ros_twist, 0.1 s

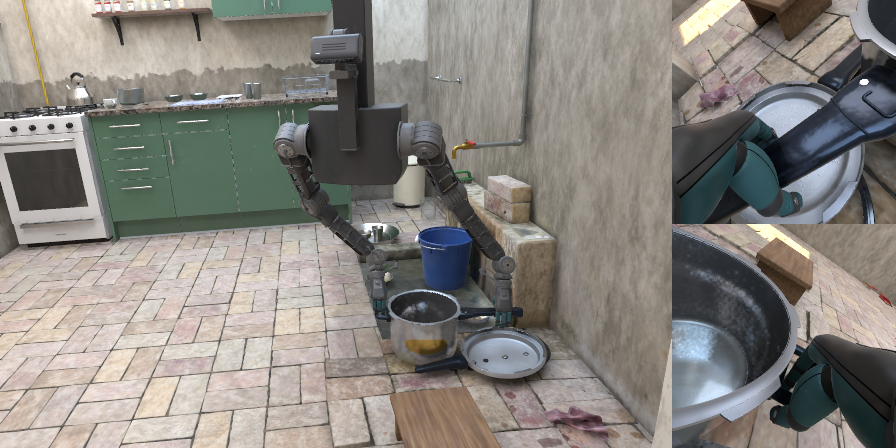R -58 61 155, -4 4 -100, 98 22 -3, 7, tips 15 31 125, 15 62 126, 6 43 73, -10 40 66. L -126 508 135, -25 -10 -96, -95 -19 26, 40, tips 16 -19 125, 21 -74 126, 4 -74 125, -12 -75 122. Base. Camera 1706 481 1164, -90 -31 -32, -30 95 -6

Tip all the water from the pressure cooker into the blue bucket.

right_twist: {linear: {x: 0.000, y: 0.000, z: 0.000}, angular: {x: 0.00, y: 0.00, z: 0.00}}
right_gripper: {position: 0.000}
right_thumb: {thumb_x: 0.001, thumb_y: 0.014, thumb_z: 0.000}
right_index: {index_x: 0.000, index_y: -0.019, index_z: 0.000}
right_middle: {middle_x: 0.000, middle_y: 0.000, middle_z: 0.000}
right_ring: {ring_x: 0.000, ring_y: 0.000, ring_z: 0.000}
left_twist: {linear: {x: 0.000, y: 0.000, z: 0.000}, angular: {x: 0.00, y: 0.00, z: 0.00}}
left_gripper: {position: 0.031}
left_thumb: {thumb_x: -0.010, thumb_y: -0.011, thumb_z: 0.000}
left_index: {index_x: 0.000, index_y: 0.025, index_z: 0.000}
left_middle: {middle_x: 0.000, middle_y: 0.015, middle_z: 0.000}
left_ring: {ring_x: 0.000, ring_y: 0.014, ring_z: 0.000}
cmd_vel: {linear: {x: 0.000, y: 0.000}, angular: {z: 0.00}}
